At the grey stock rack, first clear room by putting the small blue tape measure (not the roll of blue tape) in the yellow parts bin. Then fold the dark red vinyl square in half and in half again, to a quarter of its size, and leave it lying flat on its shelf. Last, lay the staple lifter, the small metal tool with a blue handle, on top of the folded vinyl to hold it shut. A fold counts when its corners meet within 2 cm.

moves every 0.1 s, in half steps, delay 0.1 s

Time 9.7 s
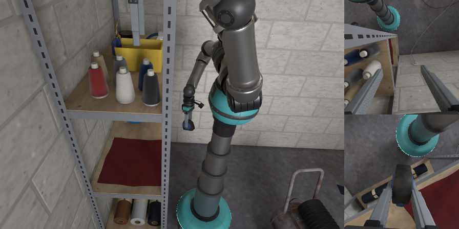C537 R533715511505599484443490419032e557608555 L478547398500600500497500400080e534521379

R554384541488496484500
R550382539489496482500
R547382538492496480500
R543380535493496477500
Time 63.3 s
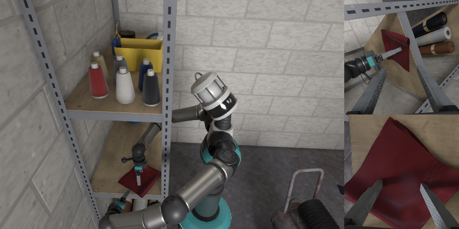C537 R462764443498600500503500600079e497696503 L454737394510559580471579446064e507669345

hold
hold
hold
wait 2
R504502508
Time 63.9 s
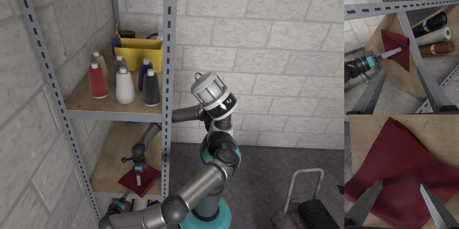C537 R462764444499600500503500600080e497696503 L454737394510559580471579446064e507669345

R505506518
R507506525
R506506527503500499500
R506508527
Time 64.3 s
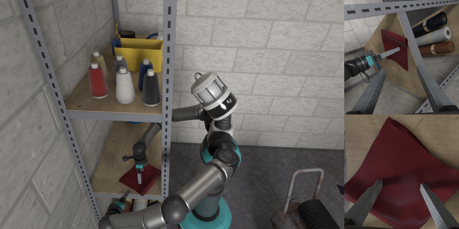C537 R463764447498600499503501600080e498696506 L454737394510559580471579446064e507669345

R507508530
R507508530
R507508530
R506508521
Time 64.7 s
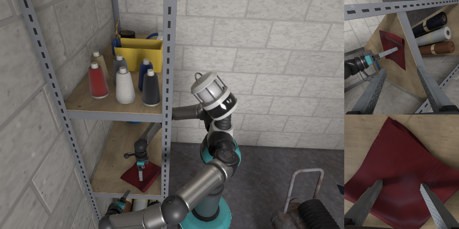C537 R464764452498600499503501600080e499696510 L454737394510559580471579446064e507669345

R505508512
hold
hold
R501470504
R499440510
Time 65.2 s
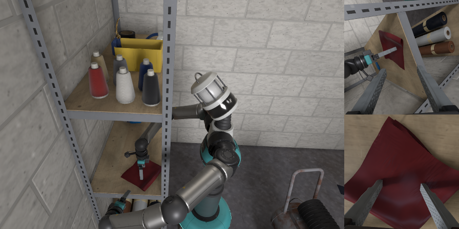C537 R464764453498600499503501600080e500696512 L454737394510559580471579446064e507669345

R491418527
R488418551499500502500
R483438585500500506500
R480462613501498511500
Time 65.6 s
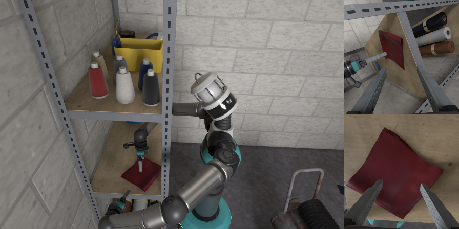C537 R463749460498600500503500600080e500689518 L454737394510559580471579446064e507669345

R480478626500498513500
R482486629500498515470
R482490629501498517500
R482490629501498517500
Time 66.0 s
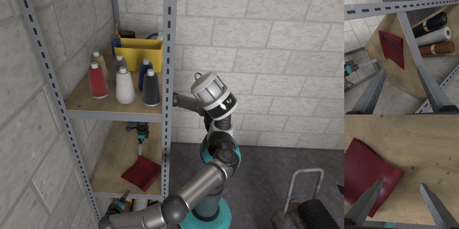C537 R459743486488599500502500600076e512683537 L454737394510559580471579446064e507669345

R482490629501498517500
R483492631501498517500
R484494629501498517500
R482496629501498517500
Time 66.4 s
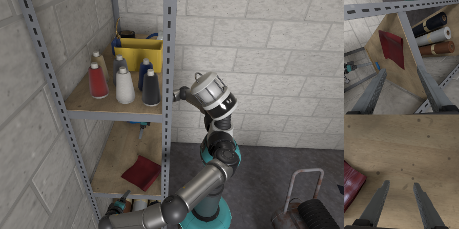C537 R454741514475597500500500600050e528680549 L454737394510559580471579446064e507669345

R482498629501498517500
R481498630501498517500
R479502630501498517500
R478506627503498518500
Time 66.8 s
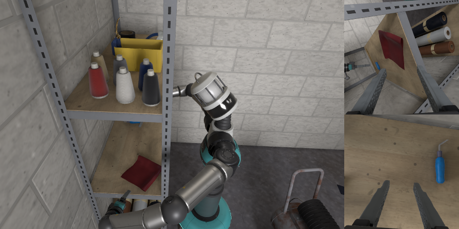C537 R450740543463593499499500600050e539677554 L454737394510559580471579446064e507669345

R480512615503498516500
R478518602501498515500
R478526575503498511500
R482532549502500507500
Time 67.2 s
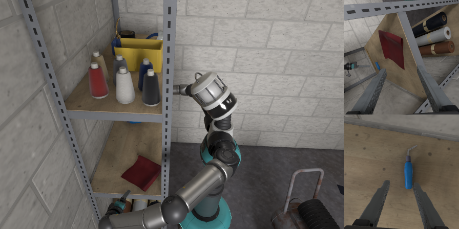C537 R445743568451587499498500600050e540679554 L454737394510559580471579446064e507669345

R489520522
R496508507
hold
hold
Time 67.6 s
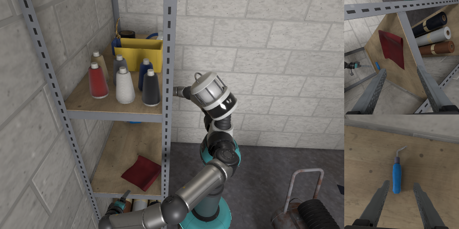C537 R442747575449586499498499600050e536682552 L454737394510559580471579446064e507669345

hold
hold
R493512496500496500500e491498495
R484526491499494502500
R477536486499492502500
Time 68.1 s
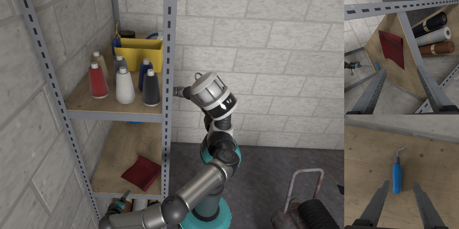C537 R442748574449586499497499600050e535682552 L454737394510559580471579446064e507669345

R477544486499492502500
R474544490
R475540494
R480536498502498501500
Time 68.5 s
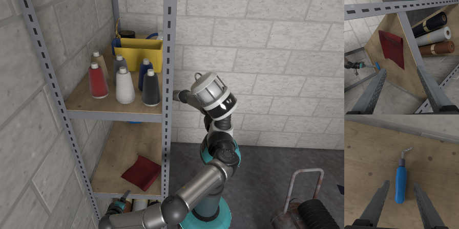C537 R436757571447585496492500600050e528687547 L454737394510559580471579446064e507669345

R485528500
R492516499
hold
hold
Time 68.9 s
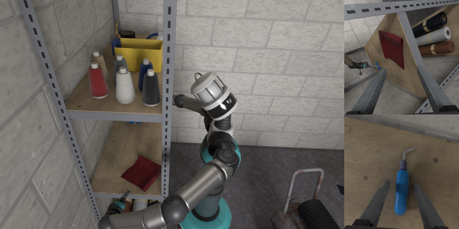C537 R433763571447585496491499600050e521691541 L454737394510559580471579446064e507669345

R500500500500502500460
R500500500500500500460
R500500500500500500460
R498500499500500500460
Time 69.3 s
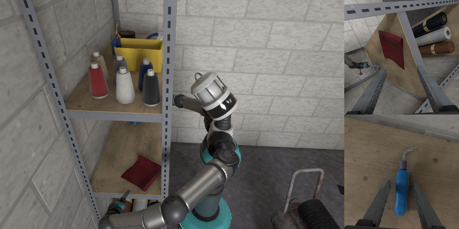C537 R433763571447585496491499600040e521691541 L454737394510559580471579446064e507669345

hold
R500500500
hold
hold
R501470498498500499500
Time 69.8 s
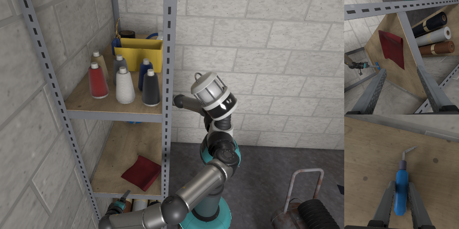C537 R433763571447585496491499600026e521691541 L454737394510559580471579446064e507669345

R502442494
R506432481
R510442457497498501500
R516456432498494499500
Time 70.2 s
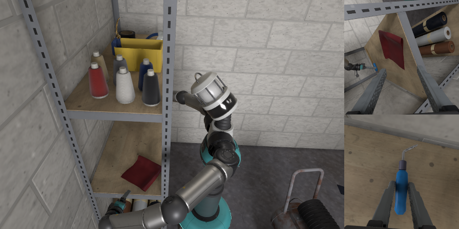C537 R433753569447585496491500600027e526686547 L454737394510559580471579446064e507669345

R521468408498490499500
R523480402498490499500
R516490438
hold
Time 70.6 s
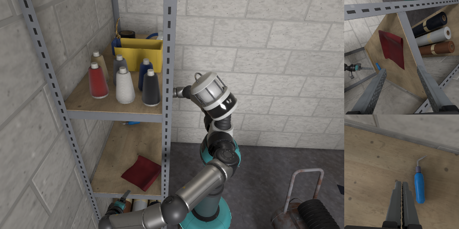C537 R438745552448585493486500599000e536680553 L454737394510559580471579446064e507669345

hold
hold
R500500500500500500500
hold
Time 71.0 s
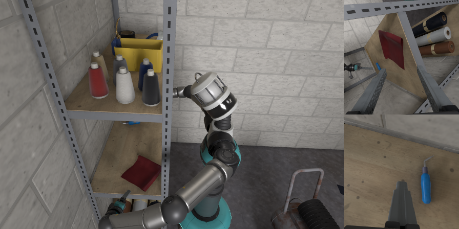C537 R439745549448585492485500599000e537680553 L454737394510559580471579446064e507669345

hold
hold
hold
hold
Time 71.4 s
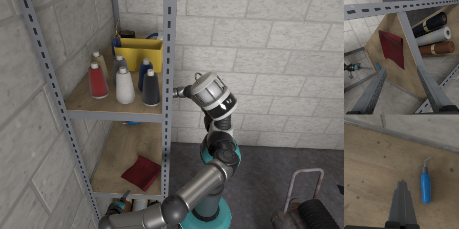C537 R439745549448585492485500599000e537680553 L454737394510559580471579446064e507669345

R502500513500500500540
R503500528500500500540
R502502539500498500540
R501504542500498500540
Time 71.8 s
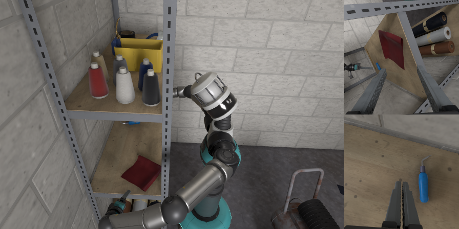C537 R439745552448585492485500599007e537680553 L454737394510559580471579446064e507669345

R502510547500498500536
R499516550502498501500
R494524544502498501500
R489532534
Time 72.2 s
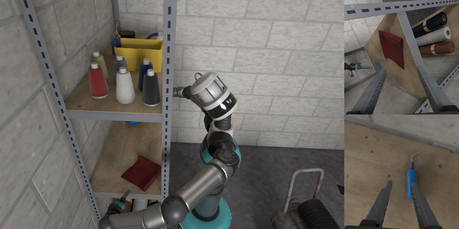C537 R439747562448585491484500599043e535681552 L454737394510559580471579446064e507669345

R484540524
R481546515
R479544506
R480538502
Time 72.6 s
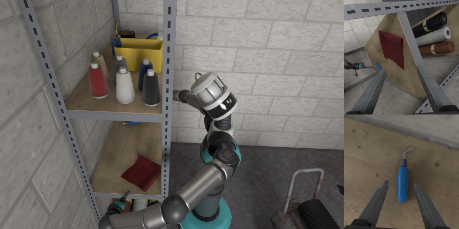C537 R436756568448585491483500599052e527687547 L454737394510559580471579446064e507669345

R484532499
R488524498
R494512500
R498504499
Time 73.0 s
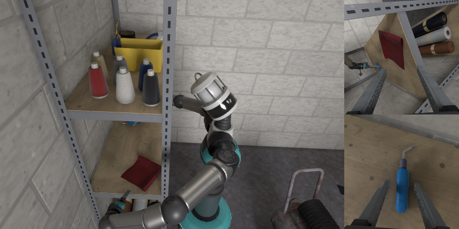C537 R432763568448585491483500599052e519692540 L454737394510559580471579446064e507669345

hold
R501500503500498500460
R499500502500498500460
R498500499500500500460
